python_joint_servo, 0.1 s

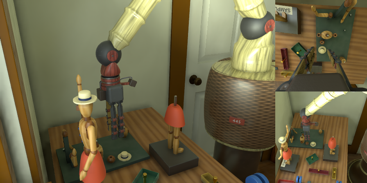R joints 33 36 30 74 0 40 -5, 577 -359 156, -1 1 -100, -48 -88 0, 50. Torso joints 360. Base. Camera 1137 104 577, -79 -50 -36, -54 84 -1
arm.servo_j([0.583, 0.629, 0.520, 1.292, 0.003, 0.706, -0.090])
arm.gripper.move(0.050)
torso.move(0.360)
base.move(0.000, 0.000, 0.000)

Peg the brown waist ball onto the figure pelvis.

arm.servo_j([0.591, 0.692, 0.519, 1.244, 0.012, 0.681, 0.008])
